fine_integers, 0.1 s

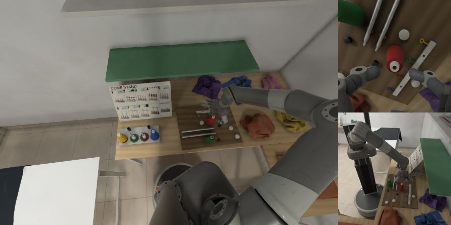R 449 372 131, 0 0 -100, 1 100 0, 53, tips 0 -39 163, 30 124 157, 0 37 164, -30 124 157. Base. Head 59 64. Camera -28 210 976, 23 37 -90, 86 -52 0
44855,37230,13068,-116,-31375,12,5302,0,-3908,16259,3034,12438,15734,0,3723,16448,-3034,12435,15711,0,0,0,10281,11183

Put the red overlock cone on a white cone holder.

44798,37283,12412,-119,-31390,25,5271,0,-3921,16252,3034,12359,15775,0,3677,16443,-3034,12348,15763,3,1,-1,10254,11183
